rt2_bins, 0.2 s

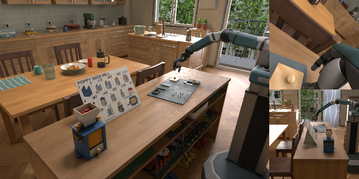R -128 -741 902, -2 1 -100, -24 -97 0, 21, tips 15 22 124, 15 72 125, 7 44 74. Base. Camera 1398 95 1474, -68 -61 -42, -67 74 1

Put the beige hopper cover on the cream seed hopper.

0 128 128 126 128 128 128 200 128 128 128 128 128 128 128 128 128 128 128 128
